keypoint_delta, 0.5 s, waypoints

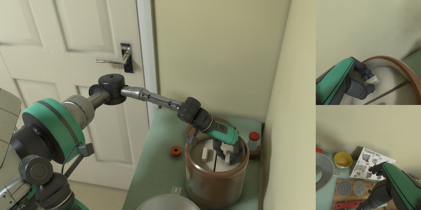R -162 713 342, 0 100 0, 76 0 -64, 96, tips 15 -12 123, 21 106 124, 4 106 125, -13 107 122, -28 104 102. L 180 934 745, 15 99 -3, -97 15 20, 12, tips 15 -30 124, 24 -58 126, 7 -58 126, -10 -43 56, -22 -42 51. Base. Camera 1109, -4 68 73, 100 5 0

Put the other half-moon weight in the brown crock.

R500500500 L500488500484503503515499497t500509500i500488500m500489500r500502504l500501503 B500500500
